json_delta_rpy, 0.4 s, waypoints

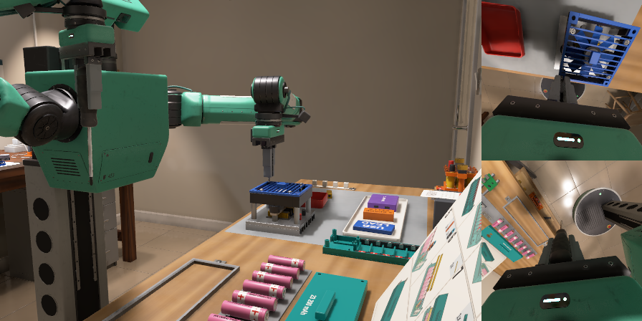R 333 -327 303, -1 0 -100, -95 32 1, 29. L 483 120 117, 0 0 -100, 3 -100 0, 7. Base. Camera 877 -852 309, -43 89 -15, 90 44 -1

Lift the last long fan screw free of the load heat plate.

{"right": {"position": {"x": 0.2, "y": -0.2, "z": 1.3}, "rotation": {"roll": 0.0, "pitch": 0.1, "yaw": 0.0}, "grip": 0.00}, "left": {"position": {"x": 6.2, "y": -1.2, "z": 21.8}, "rotation": {"roll": 0.1, "pitch": 0.1, "yaw": 0.0}, "grip": 0.00}}
